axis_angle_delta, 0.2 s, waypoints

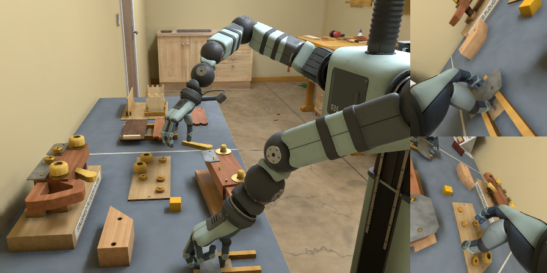R 526 -172 974, 2 6 -100, 89 45 5, 53, tips 13 6 104, 20 72 105, 5 72 105, -8 34 55. L 538 216 877, 0 1 -100, -99 16 1, 36, tips 13 -14 105, 20 -63 105, 5 -63 105, -9 -35 52. Base. Camera 675 746 1357, -22 -90 -37, -97 24 0

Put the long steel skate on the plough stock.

right position: 4.9 -1.9 -1.3; rotation: -0.69 0.02 0.72 2.2; thumb: 0.0 0.0 0.0; index: 0.0 0.0 0.0; ring: 0.0 0.0 0.0
left position: 0.0 0.0 0.0; gripper: 2.1; thumb: 0.0 -0.3 0.0; index: 0.0 0.2 -0.1; middle: 0.0 0.2 0.0; ring: 0.0 0.0 0.0
base: 0.0 0.0 0.0
